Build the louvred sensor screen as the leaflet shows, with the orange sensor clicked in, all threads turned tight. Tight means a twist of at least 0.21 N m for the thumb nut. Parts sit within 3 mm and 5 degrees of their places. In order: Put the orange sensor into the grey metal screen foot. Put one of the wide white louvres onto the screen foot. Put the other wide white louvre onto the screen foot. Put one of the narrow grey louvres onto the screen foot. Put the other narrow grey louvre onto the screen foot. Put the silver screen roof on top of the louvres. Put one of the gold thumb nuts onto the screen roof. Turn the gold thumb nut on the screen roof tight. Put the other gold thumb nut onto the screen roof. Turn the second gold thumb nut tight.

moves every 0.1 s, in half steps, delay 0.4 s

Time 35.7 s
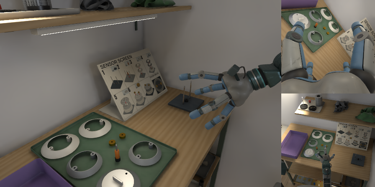C527 R543576382418552523532509594160t500407658i593500658m500593658r407500658e665535346

hold
R500494500
R500482500e500482500
R500466500e500464500
R500452500e500456500
R500450500e500458500
R500454500e500458500
R500458500e500458500
R500466500e500458500
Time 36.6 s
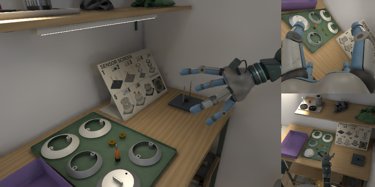C527 R543571382418552523532509594160t500407658i593500658m500593658r407500658e665532346

R500480500e498468501
hold
hold
hold
hold
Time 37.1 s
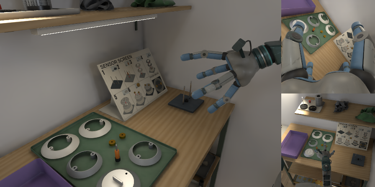C527 R543559382418552523532509594160t500407658i593500658m500593658r407500658e665519346

hold
B506500497
B519500489
B534499479
B546499472
B552499470
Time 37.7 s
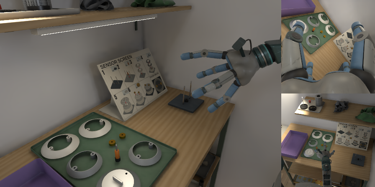C527 R543559382418552523532509594160t500407658i593500658m500593658r407500658e665519346

B551499471
B543499474
B531499482
B515500492
hold
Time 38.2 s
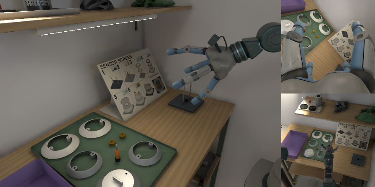C527 R531559401420552530540509591160t500407658i593500658m500593658r407500658e647519355

hold
hold
hold
hold
hold
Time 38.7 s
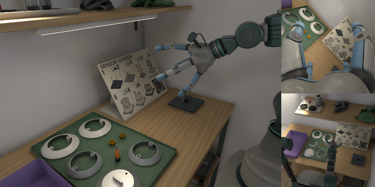C527 R525559411422552534545509589160t500407658i593500658m500593658r407500658e641519358

hold
R477510503505494488500t500503500i497500500m500497500r503500500
R454520507511488474500t500512500i488500500m500488500r512500500
R442526510513484464500t500512500
R446522509511482460500t500511499i489500499m500489499r511500499
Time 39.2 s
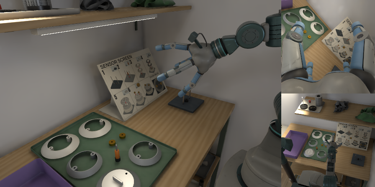C527 R525559411422552534544509589160t500407658i593500658m500593658r407500658e642519359

R449520507511480458500t500511499i490500499m500490499r510500499
R443524508515476456500t500512500i489500500m500489500r511500500
R432532509522468452500t500513500i488500500m500488500r512500500
R421538506529458453500t500513500i488500500m500488500r512500500
R411546500537448460500t500512500i488500500m500488500r512500500
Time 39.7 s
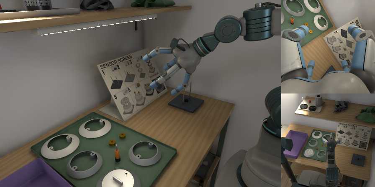C527 R514565412434570530532490594139t500422657i580500658m500580658r420500658e622513372

R407552495544440468500t500512500i488500500m500488500r512500500
R409554487548432479500t500512500i488500500m500488500r512500500
R414556475544428485500t500512500i488500500m500488500r512500500
R426558458537426485500t500512500i488500500m500488500r512500500
R437556445527426479500t500512500i488500500m500488500r512500500
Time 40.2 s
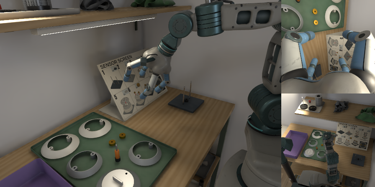C527 R497574414455584529492464593105t500440657i564500657m500564657r436500657e596512381

R457546437515434469500t500512500i488500500m500488500r512500500
R478534433506444465500t500512500i488500500m500488500r512500500
R493526436501454463500t500505500i488500500m500488500r512500500
R499520442496460463500t500502500i493500500m500493500r507500500
R500520448495464464500t500509497i488500496m500488496r512500496
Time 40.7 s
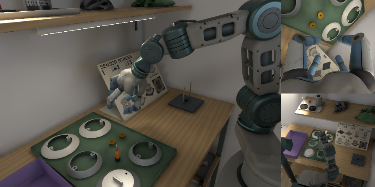C527 R476589405452583528433445550068t500459657i546500658m500546658r454500658e575515382

R501522450493468465500t500503500i496500500m500496500r504500500
R501526452491470466500t500508497i487500495m500487495r513500495
R500530453491470466500t500497502i501500502m500501502r499500502e437530497
R499538460492474472500e444530496
R502542470493482479500t500496502
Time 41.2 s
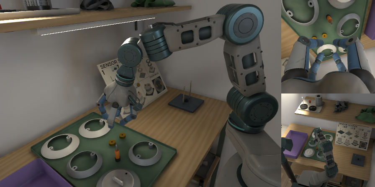C527 R473597389474596511405472513040t500471657i530500657m500530657r470500657e561517381

R500528484494490489500m500503501r497500501
R500510496i501500500
hold
hold
R503520501
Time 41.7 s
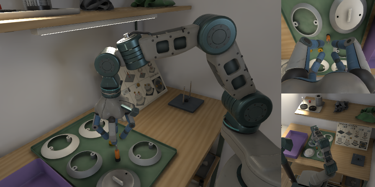C527 R474606376500600501401500490037t500472658i528500658m500528658r472500658e544524380

R507538501
R507548501
R502548499
R500544500
R500534500
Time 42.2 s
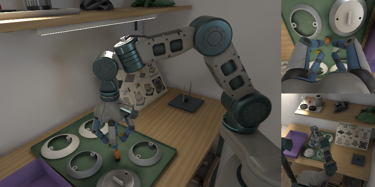C527 R475608376500600500401500489038t500472658i528500658m500529658r471500658e544524380

R500518500
hold
hold
Rt500507500i494500500m500493500r507500500
Rt500513500i488500500m500487500r513500500
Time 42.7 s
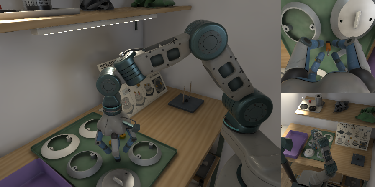C527 R475621376500600500401500489038t500472658i528500657m500529658r471500658e541527380

Rt500513500i488500500m500487500r513500500
Rt500504498i495500498m500494498r506500498
Rt500513493i480500490m500480490r520500490
Rt500518489i473500484m500473483r527500483
R500496500t500518490i474500484m500473483r527500483
R500472500t500519489i472500482m500471481r529500481
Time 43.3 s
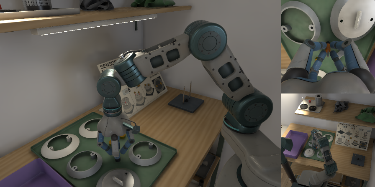C527 R475621376500600500401500489017t500483658i519500658m500519658r481500658e541527380

R502444504i472500481
R510426515t500519489
R520422533t500521488i470500479m500469479r531500479
R535436561t500523485i466500475m500465474r535500474
R547456584t500526483i463500471m500462470r538500470
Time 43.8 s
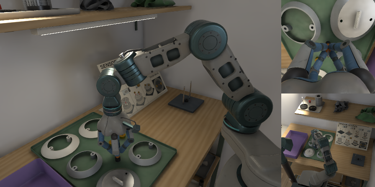C527 R475617377500600500401500489009t500486656i514500656m500515656r486500656e543525380

R553474596t500525484i464500472m500463472r537500472
R554486598m500463471r537500471
R557494599t500526482i462500469m500461469r539500469
R557496599t500526483i462500470r538500470
R555496600e537506528
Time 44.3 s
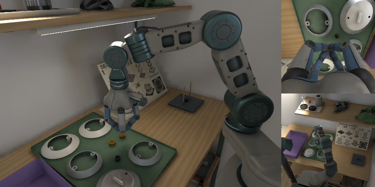C527 R482601388499600500401499489009t500487656i514500656m500514656r486500656e553520384

R555496600
R557496599
R555496600
R555496600t500525483m500462470
R555496600
